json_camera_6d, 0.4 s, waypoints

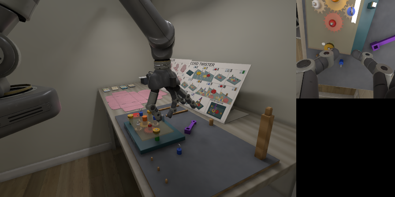R 64 61 585, 7 95 32, 86 -22 46, 28, tips 0 -26 176, 30 125 156, 0 24 178, -30 125 157. Base. Camera 374, -8 -95 -32
{"arm": {"position": [0.064, 0.061, 0.585], "rotation": [-0.502, -0.240, 0.831, 0.862, -0.220, 0.457], "gripper": 0.028, "thumb": [0.000, -0.026, 0.176], "index": [0.030, 0.125, 0.156], "middle": [0.000, 0.024, 0.178], "ring": [-0.030, 0.125, 0.157]}, "base": [0.000, 0.000, 0.000]}

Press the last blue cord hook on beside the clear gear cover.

{"arm": {"position": [0.107, 0.128, 0.515], "rotation": [-0.305, -0.278, 0.911, 0.949, -0.168, 0.267], "gripper": 0.027, "thumb": [0.000, -0.027, 0.176], "index": [0.030, 0.125, 0.157], "middle": [0.000, 0.024, 0.178], "ring": [-0.030, 0.125, 0.157]}, "base": [0.000, 0.000, 0.000]}
